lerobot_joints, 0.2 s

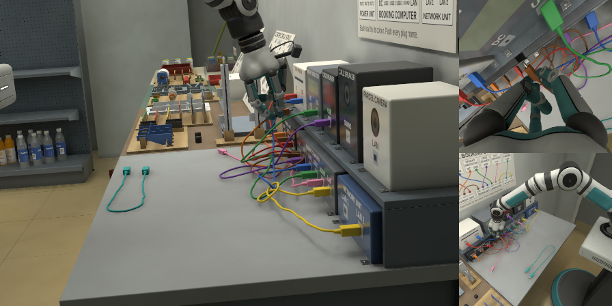R joints -30 54 71 -13 40 -143, 711 334 134, 30 1 -95, -95 -2 -30, 30, tips 0 28 100, 12 -2 148, 12 17 147, -12 17 147, -12 -2 148. Torso joints 710. Base. Camera 547 -1089 379, 3 97 -23, 100 -5 -7
{"j1.pos": -29.9, "j2.pos": 53.8, "j3.pos": 70.9, "j4.pos": -12.6, "j5.pos": 40.5, "j6.pos": -142.8, "grip.pos": 19, "thumb_x.pos": 0.0, "thumb_y.pos": 28.1, "thumb_z.pos": 99.6, "index_x.pos": 12.1, "index_y.pos": -2.3, "index_z.pos": 148.5, "middle_x.pos": 12.1, "middle_y.pos": 16.7, "middle_z.pos": 146.8, "ring_x.pos": -12.2, "ring_y.pos": 16.6, "ring_z.pos": 146.7, "little_x.pos": -12.2, "little_y.pos": -2.4, "little_z.pos": 148.4, "t1.pos": 710.2, "forward.pos": 0.0, "left.pos": 0.0, "turn_left.pos": 0.0}

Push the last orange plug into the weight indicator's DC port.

{"j1.pos": -29.3, "j2.pos": 56.0, "j3.pos": 66.9, "j4.pos": -12.2, "j5.pos": 41.8, "j6.pos": -143.9, "grip.pos": 19, "thumb_x.pos": 0.0, "thumb_y.pos": 27.9, "thumb_z.pos": 100.4, "index_x.pos": 1.6, "index_y.pos": -1.5, "index_z.pos": 143.3, "middle_x.pos": 12.5, "middle_y.pos": 17.1, "middle_z.pos": 147.0, "ring_x.pos": -12.5, "ring_y.pos": 16.9, "ring_z.pos": 146.9, "little_x.pos": -1.3, "little_y.pos": -1.0, "little_z.pos": 142.7, "t1.pos": 710.2, "forward.pos": -0.1, "left.pos": 0.0, "turn_left.pos": 0.0}
